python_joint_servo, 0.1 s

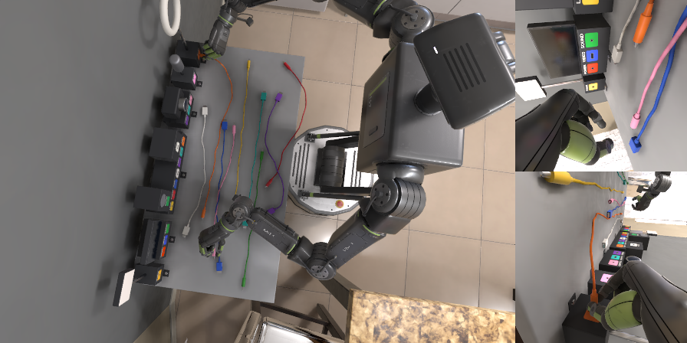R joints 71 40 -102 44 -8 49 14, 654 -264 51, 75 23 -62, -27 96 3, 0, tips 23 39 123, 16 58 126, 7 45 63, -10 43 56, -22 42 51. L joints 22 41 -31 95 -17 -86 17, 502 462 65, -11 81 -58, -99 -16 -2, 8, tips 15 -30 124, 15 -63 125, 6 -44 74, -10 -40 66, -21 -39 59. Torso joints 444. Base. Camera 373 306 1131, 2 -14 -99, -99 -14 1
right.servo_j([1.238, 0.689, -1.784, 0.765, -0.134, 0.858, 0.239])
right.gripper.move(0.000)
right.move_thumb(0.023, 0.039, 0.123)
right.move_index(0.016, 0.058, 0.126)
right.move_middle(0.007, 0.045, 0.063)
right.move_ring(-0.010, 0.043, 0.056)
right.move_little(-0.022, 0.042, 0.051)
left.servo_j([0.391, 0.709, -0.548, 1.666, -0.302, -1.495, 0.297])
left.gripper.move(0.008)
left.move_thumb(0.015, -0.030, 0.124)
left.move_index(0.015, -0.063, 0.125)
left.move_middle(0.006, -0.044, 0.074)
left.move_ring(-0.010, -0.040, 0.066)
left.move_little(-0.021, -0.039, 0.059)
torso.move(0.444)
base.move(0.000, 0.000, 0.000)

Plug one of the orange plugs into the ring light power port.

right.servo_j([1.238, 0.739, -1.782, 0.876, -0.131, 0.757, 0.251])
right.move_thumb(0.021, 0.051, 0.119)
right.move_index(0.018, 0.044, 0.120)
right.move_middle(0.007, 0.044, 0.064)
right.move_little(-0.021, 0.042, 0.051)
left.servo_j([0.389, 0.710, -0.548, 1.668, -0.302, -1.496, 0.298])
left.move_middle(0.006, -0.044, 0.073)
left.move_little(-0.022, -0.039, 0.059)
